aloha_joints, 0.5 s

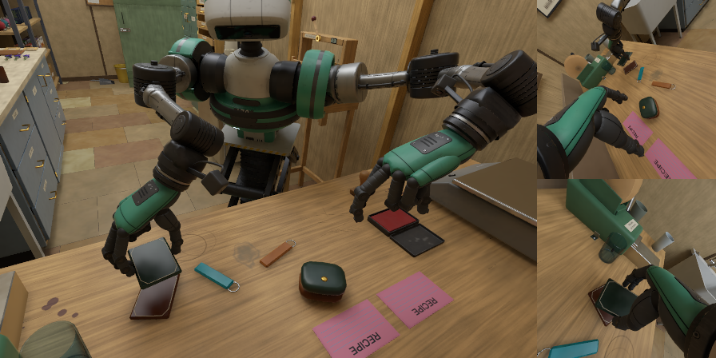R joints 108 -9 -94 42 -121 90 -90, 683 37 91, 1 0 -100, 77 -63 1, 61, tips 15 5 124, 23 81 126, 7 81 125, -10 43 56, -22 42 51. L joints -36 115 56 70 137 -81 -64, 556 400 199, 0 0 -100, -42 91 0, 96, tips 15 9 124, 24 -102 126, 6 -103 126, -10 -40 66, -22 -39 59. Torso joints 155. Camera 957 305 462, -82 -22 -52, -28 96 5
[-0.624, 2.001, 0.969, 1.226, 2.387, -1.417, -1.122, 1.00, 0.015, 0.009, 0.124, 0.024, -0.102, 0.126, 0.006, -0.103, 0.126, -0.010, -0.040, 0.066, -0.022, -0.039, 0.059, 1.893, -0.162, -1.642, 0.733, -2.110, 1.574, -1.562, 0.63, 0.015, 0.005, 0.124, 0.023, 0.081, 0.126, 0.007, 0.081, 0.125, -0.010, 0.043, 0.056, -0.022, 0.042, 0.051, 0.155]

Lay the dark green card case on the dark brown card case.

[-0.625, 2.001, 0.969, 1.224, 2.388, -1.418, -1.123, 1.00, 0.015, 0.010, 0.124, 0.024, -0.103, 0.125, 0.006, -0.103, 0.126, -0.010, -0.040, 0.066, -0.021, -0.039, 0.059, 1.872, -0.195, -1.656, 0.651, -2.120, 1.536, -1.583, 0.48, 0.015, 0.014, 0.124, 0.023, 0.076, 0.125, 0.007, 0.077, 0.124, -0.011, 0.043, 0.055, -0.021, 0.041, 0.051, 0.155]
